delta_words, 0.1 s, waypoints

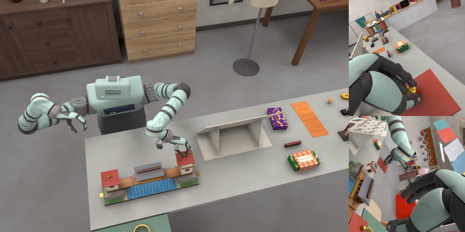R -427 1072 792, 36 85 -39, 92 -38 3, 38, tips 13 14 105, 18 64 105, 4 65 105. L 50 1214 749, 24 90 -36, -96 16 -23, 8, tips 14 -30 103, 19 -51 105, 3 -50 104. Base. Camera 1445, 0 78 63, 100 0 0

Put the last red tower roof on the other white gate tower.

R left 1 tipaway 1 close 1t500499499i500500500m500500501 L right 11 down 24 away 2 ccw 3 close 8t501486495i499509497m500507497 B500499500
